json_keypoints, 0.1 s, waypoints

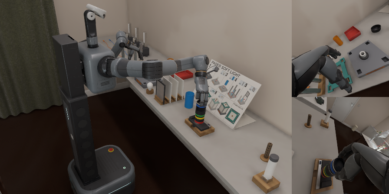R 442 -550 181, 1 1 -100, -61 -79 -1, 45, tips 11 15 123, 26 76 124, 6 78 124, -14 43 57. L 458 207 169, 0 0 -100, -100 0 0, 96, tips 17 13 122, 29 -106 123, 6 -107 125, -18 -107 121. Base. Camera -452 -1363 902, 46 72 -51, 84 -54 0
{"right": {"points": [441.6, -551.0, 301.3, 462.2, -523.7, 181.7, 422.3, -575.4, 180.9], "thumb": [10.6, 15.2, 123.0], "index": [26.2, 76.2, 124.3], "middle": [5.6, 77.7, 124.4], "ring": [-13.6, 43.1, 56.6]}, "left": {"points": [458.0, 207.4, 289.1, 399.9, 207.4, 169.1, 515.9, 207.4, 169.1], "thumb": [16.9, 12.7, 122.0], "index": [29.1, -106.0, 123.5], "middle": [5.6, -106.9, 124.6], "ring": [-18.0, -107.0, 121.0]}, "base": [0.0, 0.0, 0.000]}

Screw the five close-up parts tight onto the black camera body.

{"right": {"points": [441.9, -552.6, 300.4, 459.3, -532.6, 180.6, 424.5, -569.0, 180.1], "thumb": [21.0, 40.2, 118.1], "index": [25.4, 65.6, 122.6], "middle": [5.6, 66.2, 121.5], "ring": [-13.5, 43.2, 56.6]}, "left": {"points": [458.0, 206.1, 289.3, 400.0, 206.1, 169.4, 516.0, 206.1, 169.3]}}
